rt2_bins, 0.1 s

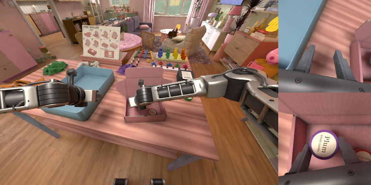R 464 9 882, 51 15 -85, 29 -96 0, 54. L 437 224 978, 68 -3 -74, -5 -100 -1, 40. Base. Head 0 45. Camera 121 0 1317, 71 0 -71, 0 -100 0

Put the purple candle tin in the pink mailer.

0 131 129 117 128 128 128 153 128 128 128 128 128 128 162 128 128 128 128 128
